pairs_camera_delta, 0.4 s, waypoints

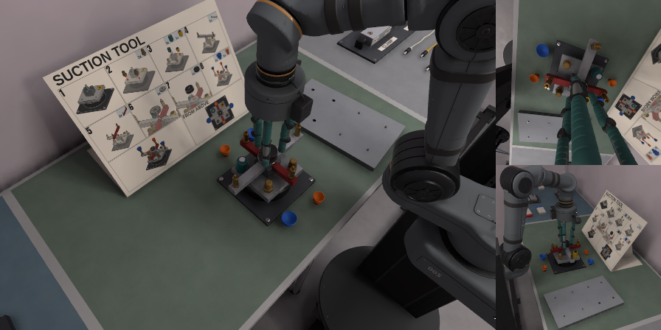R 44 -33 697, 0 58 82, -96 23 -16, 44. Camera 675, 0 -58 -82

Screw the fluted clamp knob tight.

position x=+0 y=+0 z=+0 rotation rx=+0.0 ry=+0.2 rz=+0.2 grip=-40
